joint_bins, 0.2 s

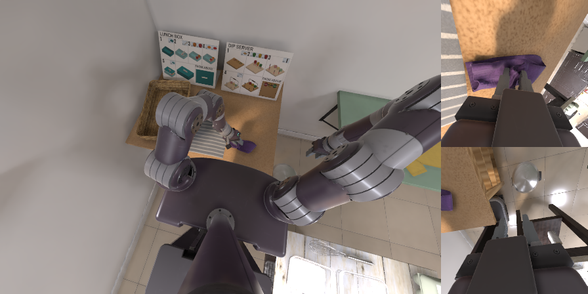R joints 34 28 24 113 1 14 -36, 331 -373 1001, 1 0 -100, 0 -100 0, 34. L joints -14 46 72 52 91 33 -70, 380 -12 827, 3 -56 -83, 5 -83 56, 23. Torso joints 843. Base. Camera -3 12 1693, 35 9 -93, 25 -97 0

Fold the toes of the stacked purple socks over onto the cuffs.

128 128 128 128 128 128 128 93 129 119 129 137 123 122 131 81 128 128 128 128
